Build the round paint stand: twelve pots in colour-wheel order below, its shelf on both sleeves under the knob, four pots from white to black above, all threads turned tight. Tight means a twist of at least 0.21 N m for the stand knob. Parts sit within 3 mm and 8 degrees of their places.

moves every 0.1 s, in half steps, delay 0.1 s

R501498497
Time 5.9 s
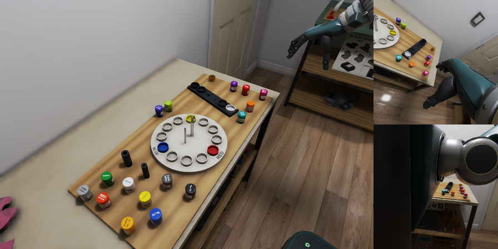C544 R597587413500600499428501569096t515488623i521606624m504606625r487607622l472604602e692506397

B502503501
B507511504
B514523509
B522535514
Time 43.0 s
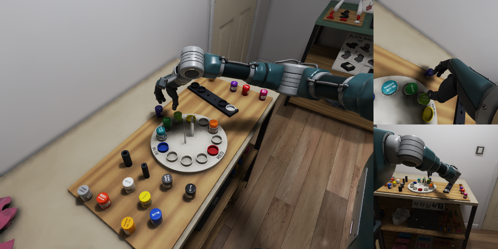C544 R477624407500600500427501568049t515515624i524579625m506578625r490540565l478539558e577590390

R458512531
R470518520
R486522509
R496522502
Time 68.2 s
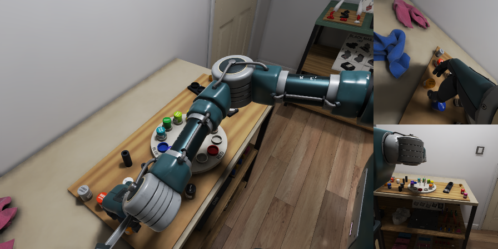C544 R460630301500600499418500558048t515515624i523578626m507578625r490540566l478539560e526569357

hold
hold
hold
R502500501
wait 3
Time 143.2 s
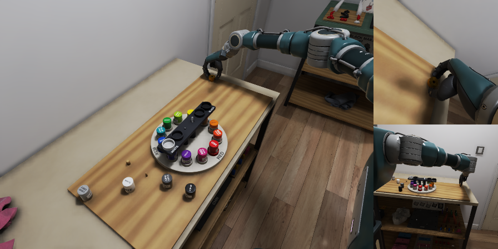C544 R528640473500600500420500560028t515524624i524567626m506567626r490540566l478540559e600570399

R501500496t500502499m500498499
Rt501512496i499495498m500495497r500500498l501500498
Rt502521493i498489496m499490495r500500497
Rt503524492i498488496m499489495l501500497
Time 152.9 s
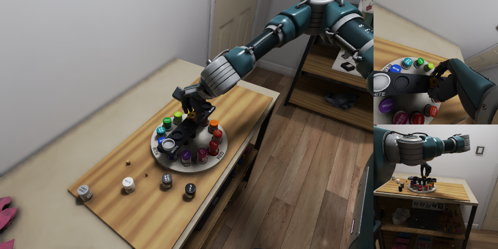C544 R502616380501600499436501577042t515518624i524575626m506575625r490541564l478540558e591543400

R498498499499402502500
R498498499499416502500e547498500
R500500500499422502500l500499501
R500498500499428502500
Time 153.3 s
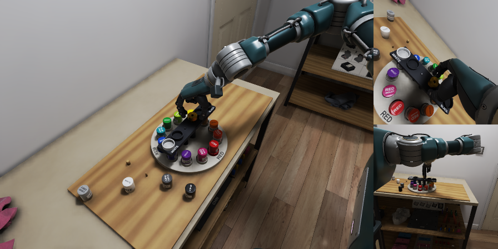C544 R502616380501600499402501519042t515518624i524575626m506575625r490541566l479540559e602543400

R500498500500432503500
R498498499500434503500e502528504
R501498498500430500500e494550505
R501500498500422500500
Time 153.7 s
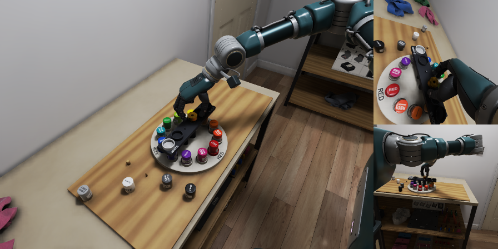C544 R502615380500600499404500471042t515518624i524575626m506575625r490541566l478539560e602547400

R502500497500416500500
R500500497500406500500
R501500496500392500500
R498500496499382502500e399522489
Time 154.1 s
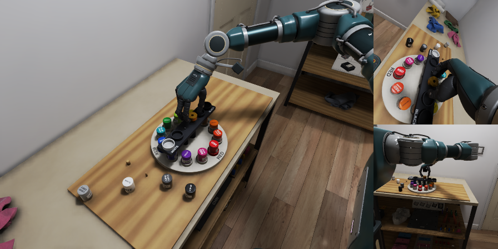C544 R502616381501600499439500421042t515518624i524575626m506575625r490541566l478539560e591555400

R498498496499380502500
R500498497502380501500e386502473
R501498496503380500500
R501498496503380500500
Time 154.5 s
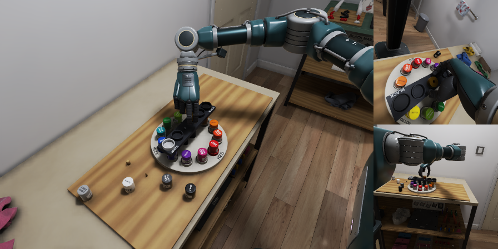C544 R502616380500600498519499402042t515518624i524575626m506575625r490541566l478539560e570556396

R501498496503380500500e413490464
R501502498503380500500e426474463
R500502500504384501500e442458468
R501502498503406500500
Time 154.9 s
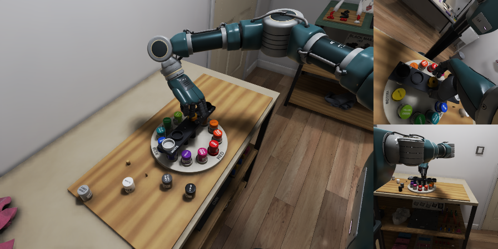C544 R502616380500600498586499449042t515518624i524575626m506575625r490541566l478539560e556552389

R501500498503434500500e481476486
R503500500503466500500
R500498500
hold
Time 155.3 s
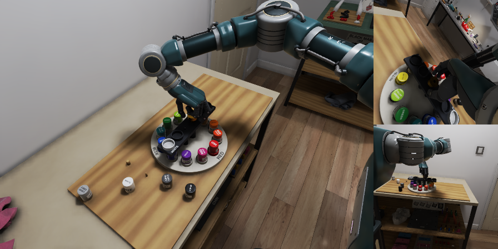C544 R502616380500600499599500488042t515518624i524575626m506575625r490541566l478539560e553548387

R500498497500500500500
hold
Rt500501500i500498500m500498500
Rt500507500i500492500m500493500
Rt500505500i500495500m500495500
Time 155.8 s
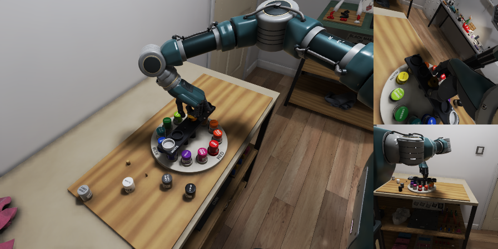C544 R501616380500600499599500488041t515519624i524574626m506574625r490541566l478539560e553548387

Rt500508499i500496499m500497499r500500499l500500499
R501500498500502500500t500501500i500497500m500497500r500499500l501500500
R501500498500512500500t500503500i500495500m500495500
R501500496500524500500
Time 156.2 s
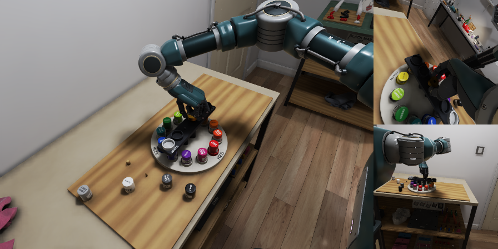C544 R501616380500600499599500487029t515525624i524568625m506568625r490540565l479539559e553549387

R501500496500550500500t500503500i500501500m501500500
R500500497500578500500t500504499i500497499m500497499
R500500497500594500500t501512497i499492498m500493497r500501498l500500498
R500498497500596500500t502519494i498487496m499488495r500500497l500500497
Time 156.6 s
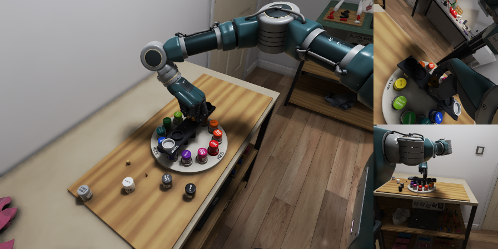C544 R502616380500600499585499447026t515527624i524567625m507568626r490540566l479539560e558552390

R501498496500596500500t503520494i498487496m499488495r500500497
R501498496500598500500m499488496r500500497l501500497
R500498497501598498500t502520494r500500497
R500498497501598498500r500500497l501501498
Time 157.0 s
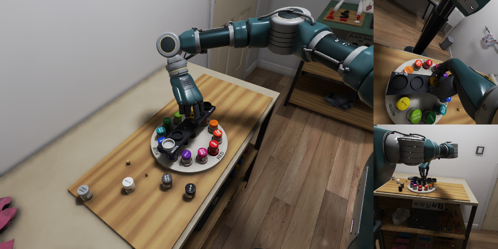C544 R502616380500600499532499405023t516527624i524565625m506566625r490540562l479539556e571555396

R501498498500596500500t501520494i498489497m500490496r500500497l500500498
R501498498500596500500t501519494l500500498
R501498498500598500500t502518495i498490498m500491497r500501497l500500498
R500498497502598501500t502517495i498491497l500501498
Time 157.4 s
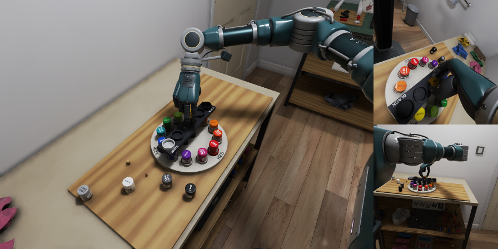C544 R502616380502600500464500407023t515527624i524565625m506566625r491540559l479539553e589556400

R501498498502598501500t502516495m500492497
R501498498500598500500t502515496i498492497r499501499l500501499
R498498499500598500500t502514496i499492498l500501499
R500498497501596498500t502515496i499491498r499502499
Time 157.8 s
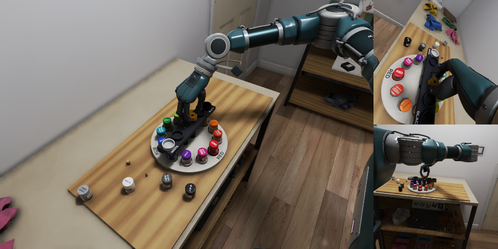C544 R502616380501600499413501451024t515527624i524565625m507566625r490541557l479540551e602553401

R500498497501596498500l500501500
R500498497500598500500l500501500
R500498497500600500500
R500498497500602500500
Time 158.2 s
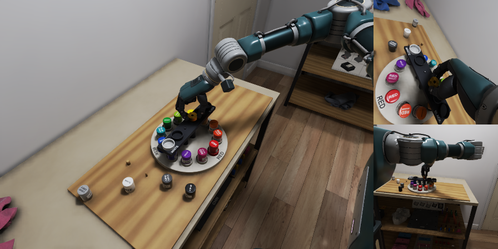C544 R502616380502600498401502517024t515527624i524565625m507566625r490543556l478542551e602551401

R500498497500600500500
R500498497500600500500t502514497i498493498m499493498
R500496497501600498500
R500496497501600498500
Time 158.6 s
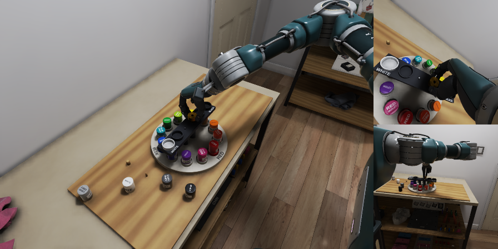C544 R502616380500600497436502576024t515527624i524565625m506566625r490543556l478542551e589553400

R500498497501598498500t502513496
R500498497501598498500t502512497i499494498m500494498
R500498497500600497500t502511497m500495498
R500496497500600497500t503512497
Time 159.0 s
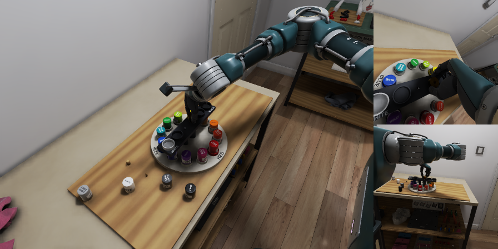C544 R502616380498600498499502600024t514526624i523565625m506566625r490543556l478542551e572557396

R501498496500598497500t503513497m500494498
R501498496500594497500t504514497
R501496496500564497500t504514496
R501496496500528497500
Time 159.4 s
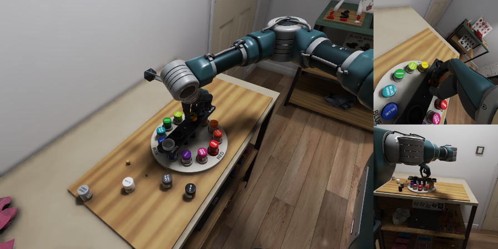C544 R502616380498600499561502579024t514527624i523565625m506566625r490543556l478542551e561557392

Ri499493498m500493497
hold
Rt502511498i499494499m500494498e496488499
R500496497500500497500t500504499i500498499m500498499
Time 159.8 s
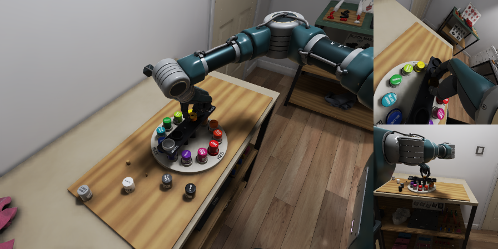C544 R502616380499600499565501576024t515527624i524565625m506566625r490543556l478542551e560555391

R500496497501500496500t499500500i500501500m500501500
Rt500499500m500502500
R500498497501498498500t500498500i500502500m500502500
R501498496500484500500t500498500i500502500m500502500
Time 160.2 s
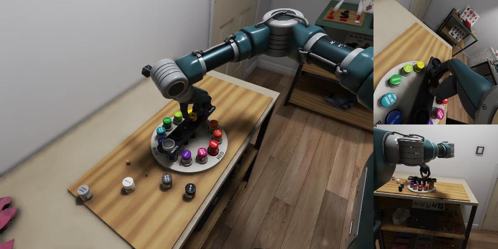C544 R502616380501600500565500576027t515525624i524567625m506568626r490543556l478542551e559555391

R501498496500466500500t500495500i500506500m500505500r500500501l500500501e510446503
R502498497500434500500t500494500i500507500m500507500r500500503l501498503
R502494497500404500500i500506500r500499504l501497504
R502498497500388500500r500498507l500499504e575478530
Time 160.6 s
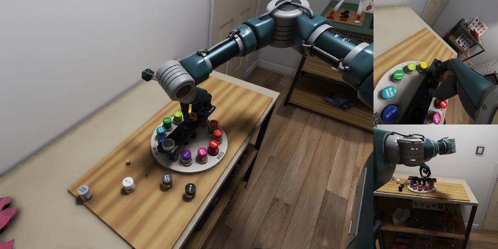C544 R501616380501600500536500593039t515520624i524573625m506574626r490542558l478541553e565546393

R503496500500384500500l500500502
R502498497500382500500r500501503l500500502e603484528
R502500497500382500500r500500502
R501498496499384502500l501500502
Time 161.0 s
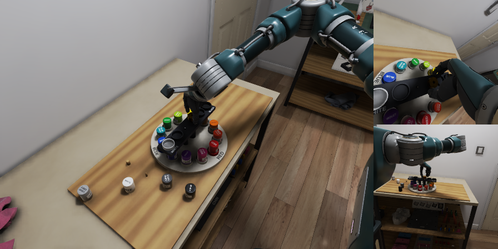C544 R502616380501600500455501590042t515519624i524575625m506576626r490541564l478540556e585543399

R501498498499386502500e602504510
R500500500499398502500r500499501l501500502
R500498500499412502500
R500500500500422500500
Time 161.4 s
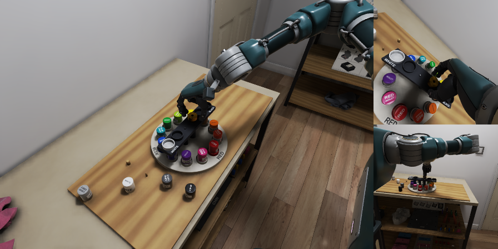C544 R502616380501600500406501534042t515518624i524575625m506576626r490540566l479540558e601543400

R500498500499428502500
R500498500499432502500
R500498500500434500500
R498500499500430500500e489540505
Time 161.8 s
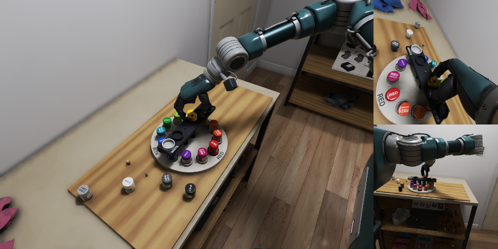C544 R502616380501600500401501484042t515518624i524575625m506576626r490540566l479540559e603544400

R500500497500424500500e484562505
R502500497499418502500
R501498496500408500500
R500498497500396500500e422540495
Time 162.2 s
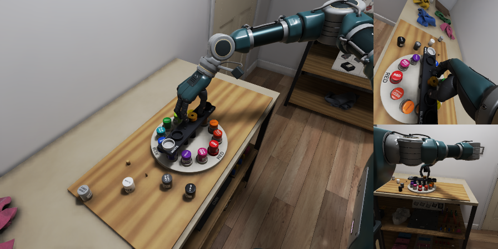C544 R502616381501600499424500435042t515518624i524575625m506576626r490540566l479540559e597554401

R498500496500386500500
R500500497500382500500
R500498497500382500500e384504475
R501498496500382500500e386488469
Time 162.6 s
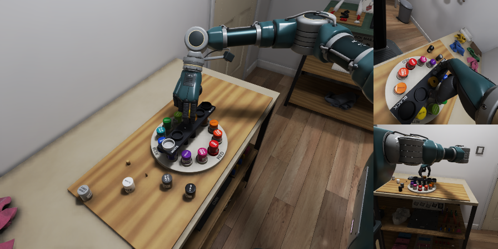C544 R502616380500600499494499400042t515518624i524575625m506576626r490540566l479540559e577559398

R500498497501382498500
R500500497503382500500e411488462
R500500497503382500500e424472465
R501500498503382500500e436456466
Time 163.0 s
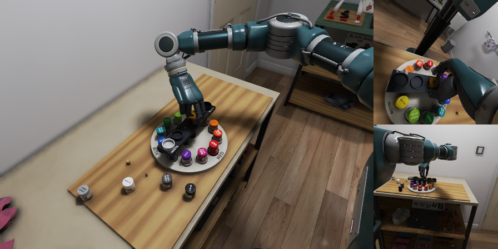C544 R501616380500600498570499428042t515518624i524575625m506576626r490540566l479540559e559555391

R501500498503398500500e454448471
R501500498503426500500
R500498500503456500500e484478488
R501500498
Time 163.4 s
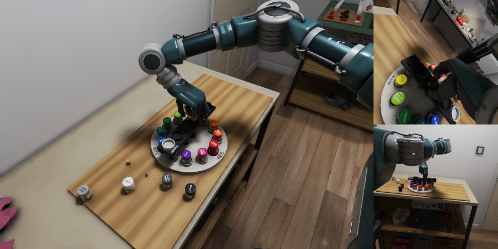C544 R502616380501600499599499484042t515518624i524575625m506576626r490540566l479540559e553548387

hold
hold
R501498498500500500500
Rt500503500i500497500m500497500
Rt500508500i500492500m500491500
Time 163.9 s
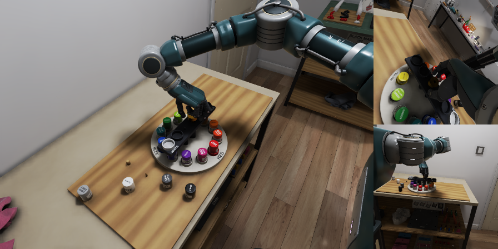C544 R502616380501600499599499488041t515519624i524574625m506575626r490540566l479540559e553547387

R501500496500502500500t500502500i500499500m500499500
Rt501509498i499496499m500496498r500500499l500500499
R500498497500504500500t500502500i500496500m500496500r500501500l500500501
R501498498502514501500t500502500i500496500m500495500
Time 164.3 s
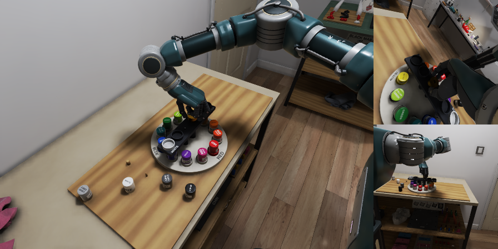C544 R502616380501600499599499487028t515526623i523569625m506569625r490540565l479540559e553547387

R501498498502528501500t500496501i500502501m500496501r500500501
R501500498500556500500t501504499i500498499m500498499r500499500
R500500497500580500500t501512498i499495499m500496498r500500497l500500497
R500500497500594500500t501513497i499493498m500495497l501500497
